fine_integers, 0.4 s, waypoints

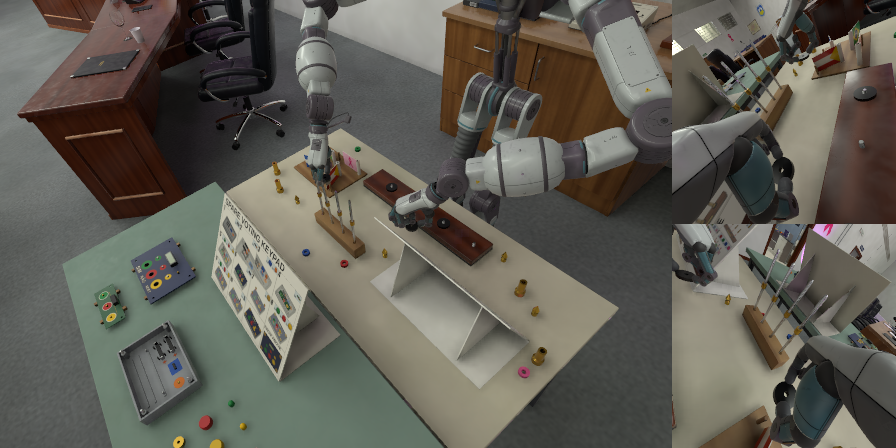R 669 -164 97, -1 -3 -100, 81 59 -3, 19, tips 24 30 134, 26 83 135, 9 55 79. L 585 200 68, -1 1 -100, -73 69 2, 20, tips 25 -30 134, 25 -85 136, 9 -55 79. Base. Camera 1160 815 1017, -31 -61 -73, -80 58 -14
66940,-16389,9655,14177,27998,-538,1852,2390,3026,13430,2554,8311,13529,855,5525,7943,58460,20049,6770,12415,-28844,-263,2000,2463,-2969,13381,2527,-8484,13560,887,-5533,7885,0,0,0

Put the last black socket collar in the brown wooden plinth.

59071,-9458,10722,13407,28417,-421,343,2456,4123,12994,2775,7231,13102,853,5527,7933,53346,29537,8126,14241,-27939,-117,477,2458,-4055,12989,2729,-7274,13047,884,-5535,7874,9,3,6
